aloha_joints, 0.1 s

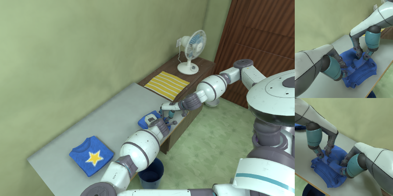R joints 90 67 -85 137 -156 64 -95, 593 -181 53, 14 16 -98, 99 1 14, 1, tips 21 43 154, 31 64 155, 6 66 156. L joints 112 36 -105 124 31 -54 84, 615 -80 54, 5 -21 -98, -88 46 -14, 0, tips 21 -43 154, 29 -63 155, 6 -62 155. Torso joints 436. Camera 267 518 970, 40 -61 -69, -84 -54 0
[1.947, 0.631, -1.833, 2.158, 0.549, -0.949, 1.466, 0.00, 0.021, -0.043, 0.154, 0.029, -0.063, 0.155, 0.006, -0.062, 0.155, 1.572, 1.172, -1.481, 2.386, -2.715, 1.120, -1.661, 0.01, 0.021, 0.043, 0.154, 0.031, 0.064, 0.155, 0.006, 0.066, 0.156, 0.436]

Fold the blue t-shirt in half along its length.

[1.974, 0.626, -1.848, 2.152, 0.566, -0.938, 1.473, 0.00, 0.023, -0.061, 0.148, 0.029, -0.050, 0.150, 0.006, -0.056, 0.152, 1.600, 1.172, -1.492, 2.382, -2.694, 1.119, -1.665, 0.00, 0.023, 0.063, 0.148, 0.029, 0.050, 0.150, 0.006, 0.059, 0.152, 0.437]
